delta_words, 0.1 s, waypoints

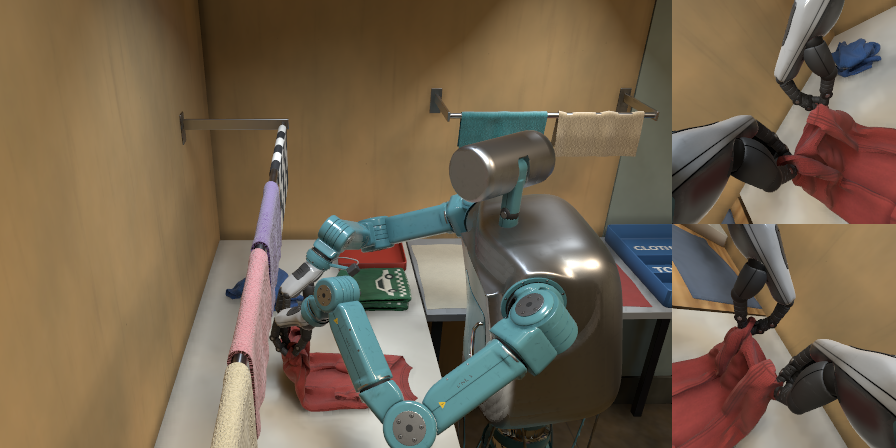R -91 833 1171, -5 100 -2, -89 -5 -46, 0, tips 14 45 121, 20 59 125, 4 54 123. L -91 832 1053, -4 100 3, 89 5 -45, 2, tips 16 -41 122, 20 -59 125, 4 -59 124. Base. Camera 986, 0 45 89, 100 0 0

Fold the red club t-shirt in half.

R right 27 up 24 tipright 1t503511496i500488496m500499499 L right 27 up 23 away 1 tipnear 1 tipright 1 close 2t501486494i500512496m500505498 B500500500
